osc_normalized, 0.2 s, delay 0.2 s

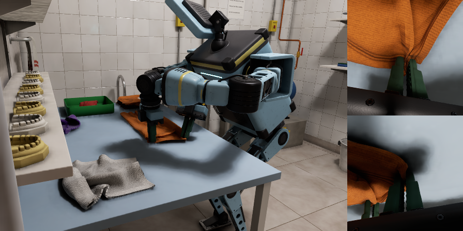R 432 202 778, 43 25 -87, -60 80 -7, 5. L 557 179 777, -8 -8 -99, 0 100 -8, 7. Base. Camera 906 1009 1129, -45 -85 -28, -89 46 3

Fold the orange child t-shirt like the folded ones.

[0.000, -0.019, 0.088, 0.000, 0.000, 0.000, 0.87, 0.000, -0.013, 0.092, 0.000, 0.000, 0.000, 0.87, 0.000, 0.000, 0.000]
